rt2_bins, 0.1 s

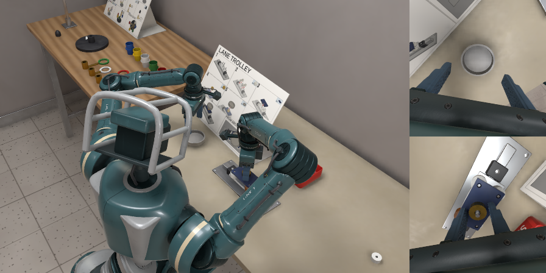R 394 -58 71, 0 -1 -100, 81 58 -1, 38. L 429 241 92, 0 1 -100, -91 -42 0, 94. Base. Camera -360 -650 1029, 52 55 -65, 73 -69 0

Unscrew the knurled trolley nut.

0 128 128 128 128 128 128 166 128 128 128 128 128 128 37 128 128 128
